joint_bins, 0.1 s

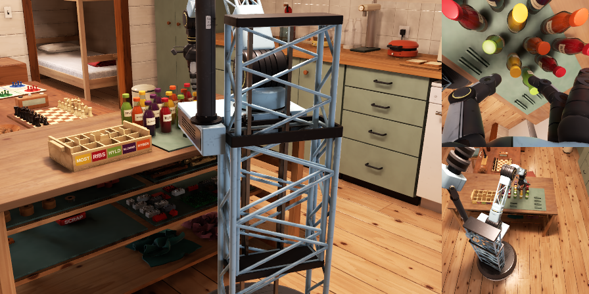R joints -2 37 0 95 -2 44 25, 784 17 1008, 7 -3 -100, 93 -36 8, 55, tips 0 -41 176, 30 123 159, 0 37 178, -30 122 159. Torso joints 543. Base. Camera -1354 562 1464, 90 -28 -33, -30 -96 0

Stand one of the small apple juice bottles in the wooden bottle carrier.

128 128 128 128 128 128 128 94 128 128 128 128 128 128 128 128 128 128 128 128 128 128 128 128
